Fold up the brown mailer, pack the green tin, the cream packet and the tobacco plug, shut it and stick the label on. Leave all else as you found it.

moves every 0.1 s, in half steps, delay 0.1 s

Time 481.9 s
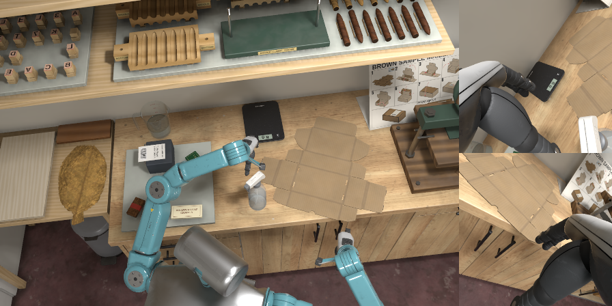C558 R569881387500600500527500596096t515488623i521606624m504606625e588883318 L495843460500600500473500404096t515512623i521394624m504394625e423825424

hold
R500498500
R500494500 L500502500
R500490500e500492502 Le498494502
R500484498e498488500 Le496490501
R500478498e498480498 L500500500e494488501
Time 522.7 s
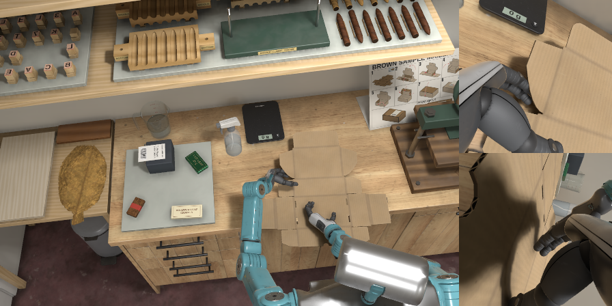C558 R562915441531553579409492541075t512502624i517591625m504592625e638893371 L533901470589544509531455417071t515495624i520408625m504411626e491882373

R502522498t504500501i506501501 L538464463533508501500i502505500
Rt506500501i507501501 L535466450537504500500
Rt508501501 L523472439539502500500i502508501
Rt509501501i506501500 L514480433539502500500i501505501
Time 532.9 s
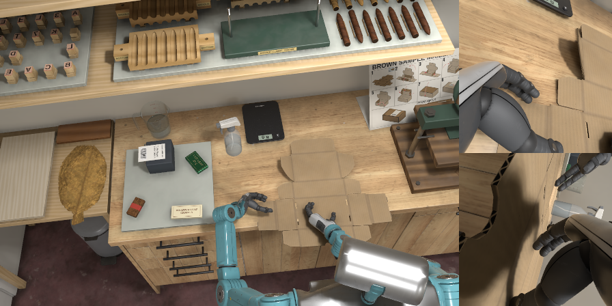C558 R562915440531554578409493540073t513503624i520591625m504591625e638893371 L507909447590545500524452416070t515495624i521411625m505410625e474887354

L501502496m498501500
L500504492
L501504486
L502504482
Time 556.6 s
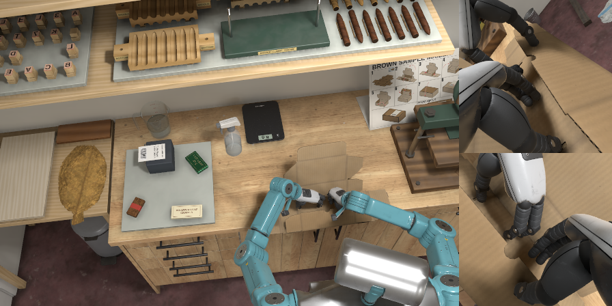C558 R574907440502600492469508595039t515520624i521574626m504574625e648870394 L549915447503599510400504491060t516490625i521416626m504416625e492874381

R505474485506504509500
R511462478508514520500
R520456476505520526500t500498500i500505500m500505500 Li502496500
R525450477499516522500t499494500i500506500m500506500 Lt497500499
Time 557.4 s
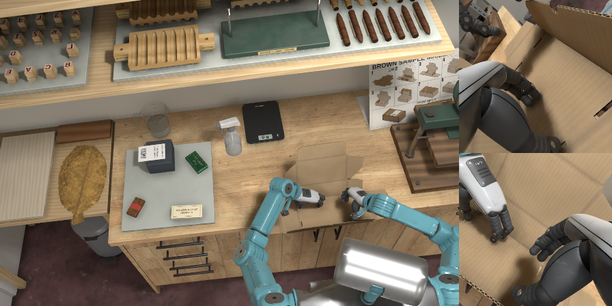C558 R587892433473596491481504598052t516513624i521580626m504580625e668870384 L549915447503599510400504491060t515491624i521415625m504416625e492874381

R595498506483504531500e597470431 Lt497500501
R593506503485504534500e590466425
R593518493489504534500 Li502497501
R592530483494504536500
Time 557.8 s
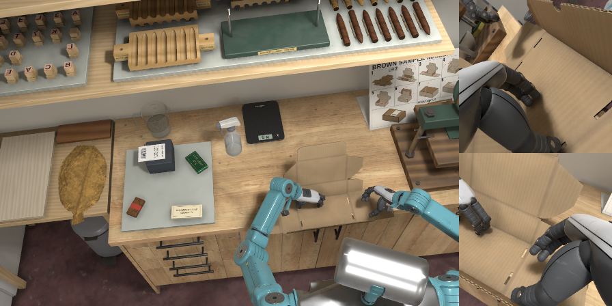C558 R606893432450585483483509598053t515512625i521580626m504580625e688863368 L549915447503599510400504491060t515491624i521416625m504416625e492874381

R584540471500502537500
R576546461502502537500
R559546451502502537500
R539542441501502535500
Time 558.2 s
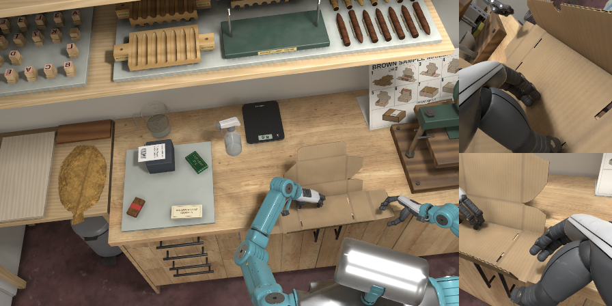C558 R621901424430569484482504598053t515512625i521580626m504580625e700852349 L549915447503599510400504491060t515491625i521416625m504416625e492874381

R522536445500502529500
R511526459500502520500
R503516476499502512500
R500508490 Li502496500
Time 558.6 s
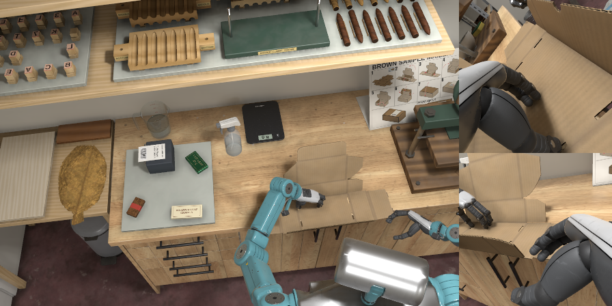C558 R624905415419558487484500599053t515512625i521580626m504580625e700854339 L549915447503599510400504491060t515491625i521416626m504416625e492874381

hold
hold
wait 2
R488506498500498500500t500503500i500498500m500499500
R473512494500496500500t500507499i500496499m500498499e498506512
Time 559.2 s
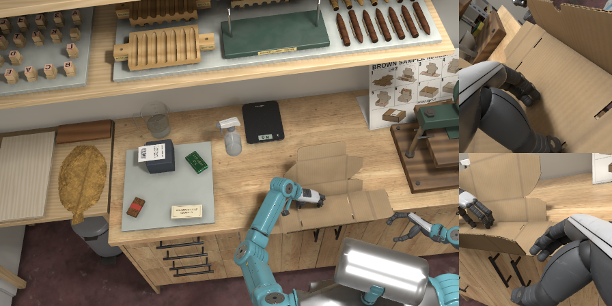C558 R624906414419557486483500599053t515513625i521580626m504580625e700855339 L549915447503599510400504491060t515491625i521416625m504416625e492873381

R456514495500496500500t500501500i501500500m500499500
R447514499t500499500
R442510502500498500500i500502500
R447504509
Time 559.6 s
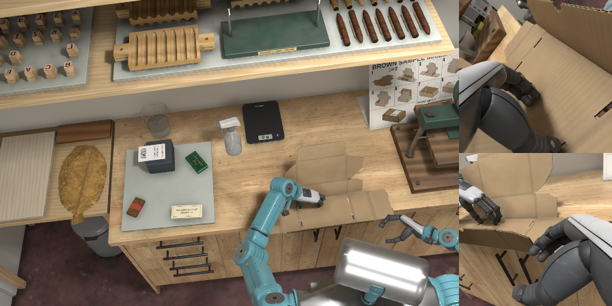C558 R614909413419557484481500598049t515515625i521579625m504579625e698857344 L549915447503599510400504491060t515491625i521416625m504416625e492874381

R464502527
R478500544
R487502552
R487500550 Lt497501499i501496501
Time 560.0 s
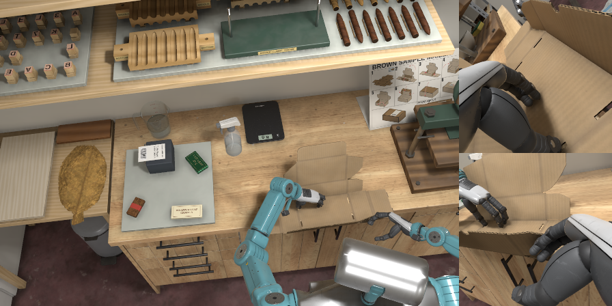C558 R607909419420557484481500598050t515514625i521579625m504579625e695863351 L549915447503599510400504491060t515491625i521416625m504416625e492874381

R482502545m500501500
R475502540
R469502532
R466500524i501503501 Lt499500500
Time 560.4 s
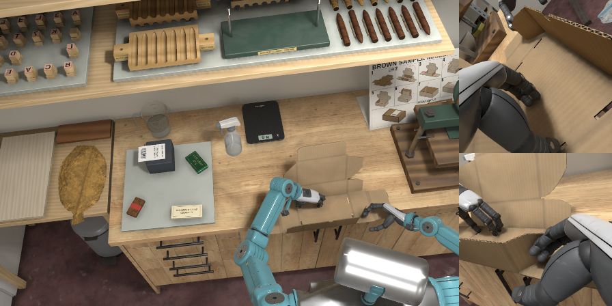C558 R603909427420557484480500598049t515514625i521577625m504580625e690868357 L549915447504599510400505492060t513491624i521416626m504416625e492874381

R466500513 Lt500500501
R466502505t500503500i501499501m500497500e486508516
R468502495t500505500i500495500m500495500
R468502485t500505500i500494500 Lt501500500i502496500
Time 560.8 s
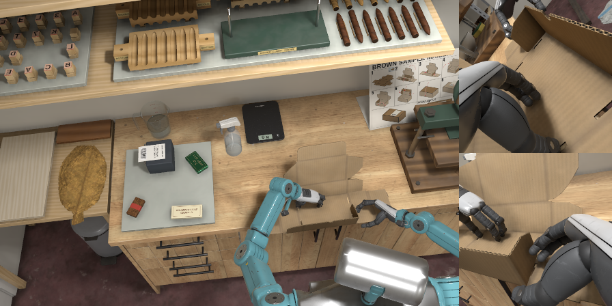C558 R595908429420557484481500598047t515516625i522578626m504578625e686870360 L549915447504599510400505492060t514491624i521416626m504416625e492874381

R470502487t500505500i500494500m500495500
R473504494t500505500i500494500m500495500 Lt501500500
R477502503t500504500i500499500m500495500 Lt501500500i502496500
R482502506t500504500m500495500
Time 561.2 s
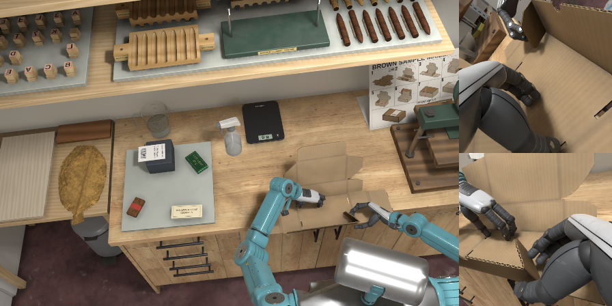C558 R589909427420557484481500598034t515522625i521571626m504571625e684873361 L549915447504599510400504492060t514491624i521416625m504416625e492874381

R486500509t500505500m500495500 Lt501500500
R489502506t500500499m500495500 Lt502500500
Rt500505499i500495499m500499500
R496500501t502516496i499488498m500497499
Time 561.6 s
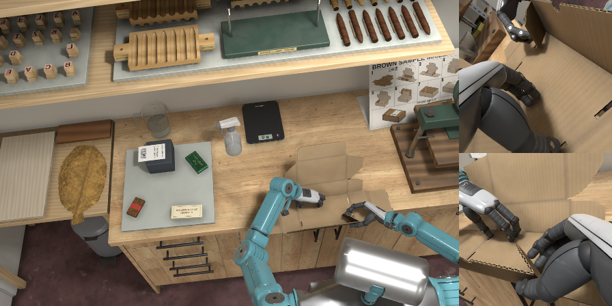C558 R587909428420557484481500598031t515523624i521572626m504566625e682875362 L549915447503599510400504492060t514491624i522416625m504416625e492873381

R498500500t503527492i499483495m500495497 Lt502500501
R498500498t503526491i499484495m500493497 Li501496501
Rt502520493i500487496m500493498
R500500500t502513495i500490497m500495499
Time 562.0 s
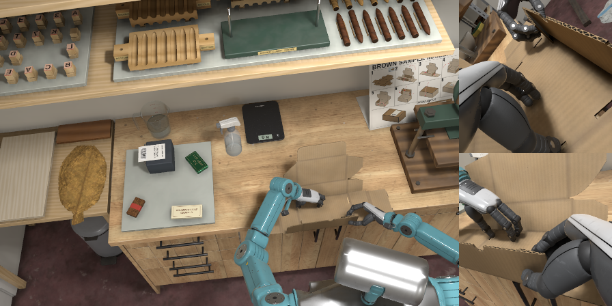C558 R586909427420557484481500598004t516540620i520559623m504560622e682875361 L549915447503599510400504492060t515491625i521416626m504416625e492873381

R500500498t502510497m500497500
R501500496t502514495i499489496m500497500 Lt502500500
R501500496t502514494 Lt501498500i500499500m500501500
Rt502512496i500491497m500496499 Lt501494500i500503500m500502500
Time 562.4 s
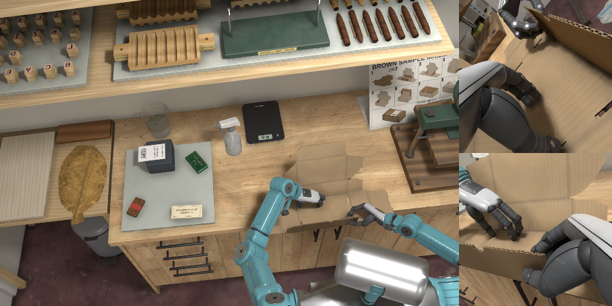C558 R587909426420557484481500598003t515540622i520558623m504558623e682875360 L549915447503599510400504492060t515491625i521416626m504416625e492873381

R500502500t502510497i500491498 Li500504500
Rm500495499 Lt501495500i500503500
Rt502512496 Lt501496500i500502500
Lt501497500
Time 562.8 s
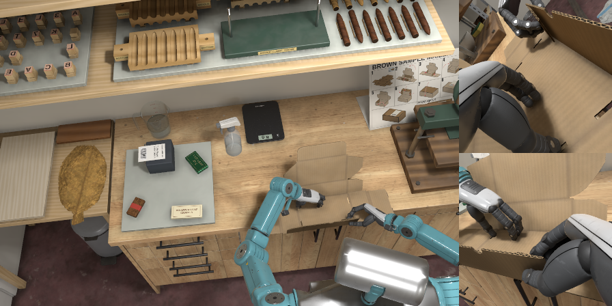C558 R587908426419557484481500598003t514539623i520556624m504557623e683875360 L550915447503599510400504492059t514491625i521416625m504417625e492873381

Rt503514495i500492497m501495498 Lt501498500i500501500m500499500
Rt503515495i500491497m501494498
Rt503518493i500489496m500493497 Lt501499500i501500500
R498502502t502514495i500491497m500494498
Rt501505498i500497499m500498499
Rt500499500i499501500m500501500
Rt500499500i499502500m500502500
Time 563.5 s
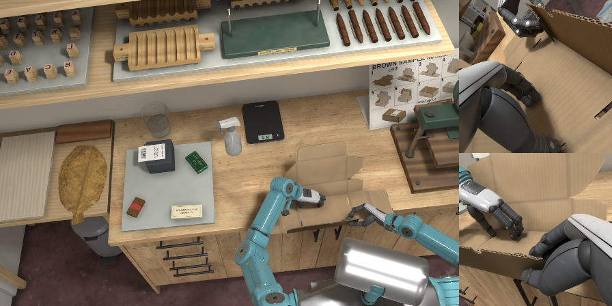C558 R587908426420557484481500598004t514538623i521556624m504557624e683875360 L550915447503599510400504492060t514492624i521416624m504416625e492873381

Rt500499500i500503500m500503500 Lt501499500
Rt500498500i500503500m500503500 Li500499501
Rt500493500i500507500m500506500
Rt501485501i500515501m500513501
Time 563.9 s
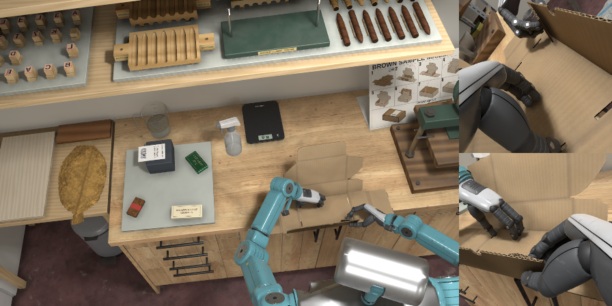C558 R586909426420557484481500598010t514535623i521560624m504560624e682875360 L550915447503599510400504492060t514492624i520416625m504416625e492873381

Rt502479500i500521500m500515501
Rt501487501i501520500m500511501
Ri501509500
Ri500498501m500503501
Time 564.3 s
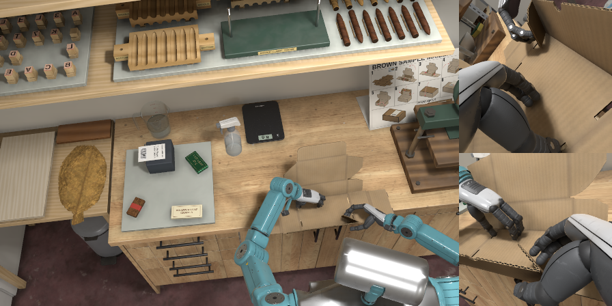C558 R586909426420557484481500598048t515516624i521582625m504576625e682875360 L550915447503599510400504492060t514492624i520416625m504416625e492874381

Rt500501500i500494501
hold
Ri500497500
Rm500499500
